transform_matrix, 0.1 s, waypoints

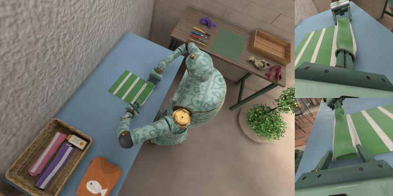R 368 -107 21, 7 86 -50, 100 -7 1, 79. L 393 131 33, 0 -89 -45, -87 23 -44, 3. Base. Camera 232 576 1148, 9 -43 -90, -90 -43 12
right matrix: 0.027 0.997 0.071 0.368 0.497 -0.075 0.864 -0.107 0.867 0.012 -0.498 0.021; gripper: 0.079
left matrix: -0.498 -0.867 -0.002 0.393 -0.390 0.226 -0.893 0.131 0.775 -0.444 -0.451 0.033; gripper: 0.003
base: 0.000 0.000 0.000

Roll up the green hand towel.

right matrix: 0.026 0.997 0.070 0.361 0.498 -0.074 0.864 -0.106 0.867 0.012 -0.499 0.021; gripper: 0.071
left matrix: -0.498 -0.867 -0.003 0.390 -0.390 0.227 -0.892 0.132 0.775 -0.443 -0.451 0.033; gripper: 0.006
base: 0.000 0.000 0.001
